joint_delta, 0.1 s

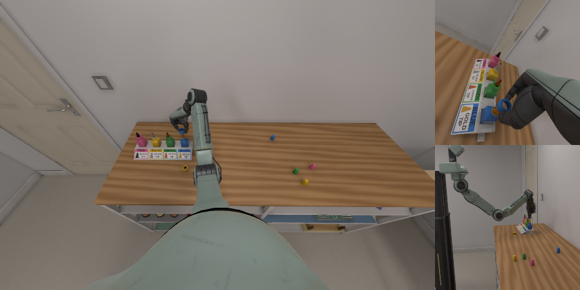R joints -13 43 84 31 -102 -42, 689 262 171, 0 0 -100, 36 93 0, 17, tips 19 30 148, 20 80 150, 9 54 76, -14 52 67. Torso joints 663. Base. Head 5 50. Camera 106 6 758, 64 5 -77, 8 -100 0

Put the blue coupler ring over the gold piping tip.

R500492498499508495485t501508498i501492498m500499500r500500500 B500500500 E501500
